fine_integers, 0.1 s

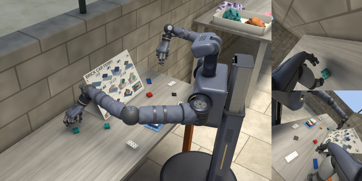R 358 -421 164, 0 0 -100, 18 98 0, 76, tips 15 1 124, 24 92 125, 7 92 125, -10 40 66, -22 39 59. L 738 255 73, 0 1 -100, -75 -67 -1, 47, tips 15 -16 124, 24 -78 125, 6 -78 125, -10 -40 66, -21 -40 60. Base. Camera 71 1384 1177, 22 -79 -57, -96 -26 0
35772,-42103,16370,-2772,-31275,1,7645,1517,95,12401,2390,9231,12526,651,9247,12496,-1024,4011,6570,-2163,3882,5927,73812,25538,7327,-28606,12806,54,4745,1535,-1578,12448,2366,-7840,12512,637,-7805,12506,-972,-4034,6596,-2136,-3956,5964,0,0,0

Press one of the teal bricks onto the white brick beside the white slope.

35807,-42155,16325,-2759,-31274,14,7617,1511,114,12402,2393,9206,12527,652,9290,12489,-1029,4002,6571,-2076,3872,5905,73815,25571,7319,-28608,12807,55,4766,1547,-1555,12448,2364,-7850,12491,639,-7826,12512,-1058,-4033,6599,-2097,-3978,5980,1,0,5
